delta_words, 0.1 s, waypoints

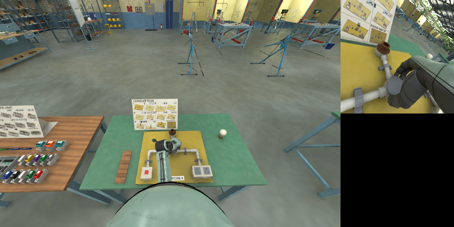R 24 848 447, 0 100 0, 69 -1 72, 57, tips 19 16 148, 31 92 149, 8 93 149, -13 52 67. Base. Head 0 45. Camera 891, 0 71 71, 100 0 0

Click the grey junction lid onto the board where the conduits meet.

R tipaway 0 open 2t500499500i500501500m500501500r500499500 B499500500 E501501
